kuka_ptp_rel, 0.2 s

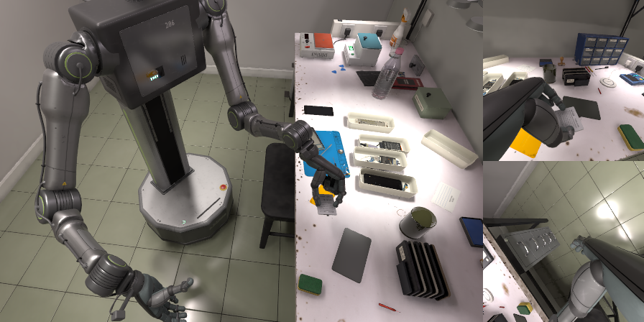R joints 13 38 89 60 -66 124, 686 -422 823, 65 72 -24, 4 -35 -94, 114, tips 18 -44 125, 25 155 125, 5 154 126, -15 155 122, -37 148 100. L joints 34 -8 87 -14 -70 63, 804 73 885, 38 -48 -79, -78 -63 1, 23, tips 18 -28 148, 18 -85 149, 8 -54 74, -12 -51 67, -26 -49 60. Torso joints 737. Camera 912 -456 1658, -44 47 -77, 74 67 -1

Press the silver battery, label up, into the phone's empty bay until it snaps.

R: PTP_REL {A1 -0.07, A2 -0.43, A3 -0.76, A4 -0.12, A5 0.42, A6 -0.75}
L: PTP_REL {A1 -0.30, A2 -0.04, A3 -0.61, A4 -0.08, A5 0.87, A6 0.09}
L: GRIP(8.3)
SET_torso({t1 8.7})
